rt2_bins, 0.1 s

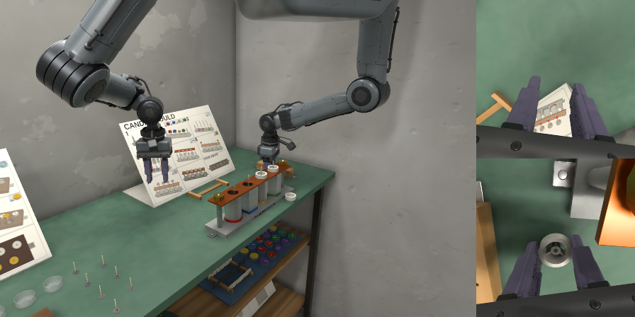R 350 -172 34, 0 -1 -100, -57 82 -1, 37. L 323 271 131, 0 0 -100, 48 88 0, 37. Base. Camera -549 508 521, 80 -48 -35, -51 -86 0

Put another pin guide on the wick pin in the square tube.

0 123 145 139 128 128 128 172 128 128 128 128 128 128 154 128 128 128
